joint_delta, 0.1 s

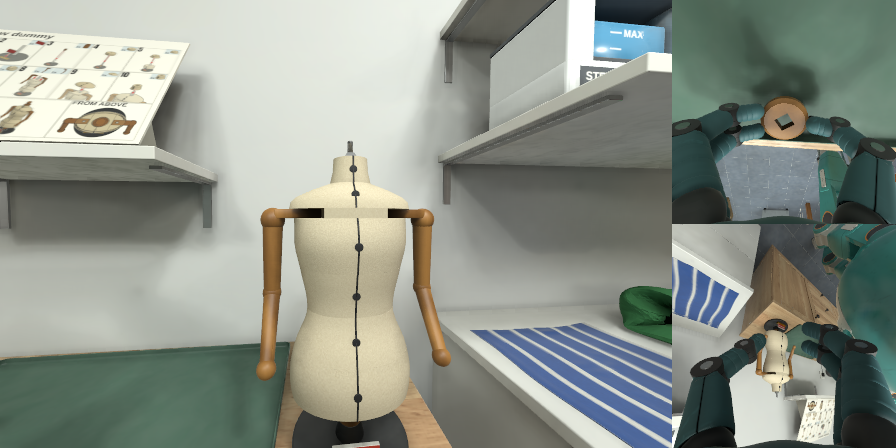R joints 144 136 -95 129 -46 100 66, 210 -349 1196, 24 45 -86, -87 50 2, 39, tips 0 -29 145, 12 27 147, -12 27 147. L joints 84 98 -114 117 -95 48 -38, 307 446 828, 1 1 -100, 31 -95 0, 41, tips 0 31 130, 12 -27 131, -12 -28 131. Torso joints 488. Base. Head 10 2. Camera 197 16 1116, 98 18 -3, 18 -98 0

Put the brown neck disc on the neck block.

R500500499500500500499501t500500500i500500500m500500500 L538510532532521561497485t500497499i500502499m500502500 B500500500 E499500
